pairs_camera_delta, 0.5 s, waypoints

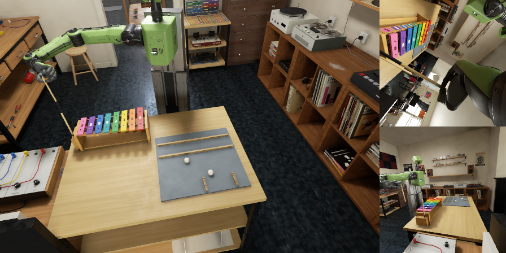R -740 -227 1173, 16 73 -66, 99 -14 9, 0, tips 18 38 106, 19 53 108, 7 46 63, -10 43 56. Base. Camera 981, -3 -74 -68

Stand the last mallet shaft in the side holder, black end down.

position x=+15 y=-9 z=+13 rotation rx=+1.2 ry=-7.0 rz=-1.9 grip=+1 thumb thumb_x=+2 thumb_y=+21 thumb_z=-13 index index_x=+5 index_y=-22 index_z=-19 middle middle_x=+0 middle_y=+0 middle_z=+0 ring ring_x=+0 ring_y=+0 ring_z=+0 | base forward=+0 left=+0 turn_left=+0.0
